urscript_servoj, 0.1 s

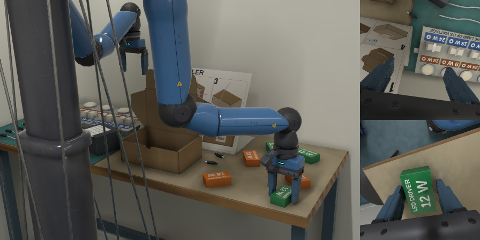R joints 42 -4 87 0 -83 -35, 318 -428 19, 0 0 -100, 12 99 0, 60. L joints 8 30 83 0 -113 -8, 597 288 257, 0 0 -100, 0 100 0, 94. Torso joints 818. Base. Camera -847 -801 670, 81 49 -33, 51 -86 -3
servoj([0.7298, -0.0774, 1.5257, -0.0006, -1.4508, -0.6078]) # right
rq_move(92) # right
servoj([0.1386, 0.5312, 1.4465, -0.0001, -1.9781, -0.1386]) # left
rq_move(0) # left
set_torso([0.818])
set_base([0.000, 0.000, 0.0000])

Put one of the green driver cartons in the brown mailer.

rq_move(149) # right
set_base([0.000, 0.000, -0.0001])
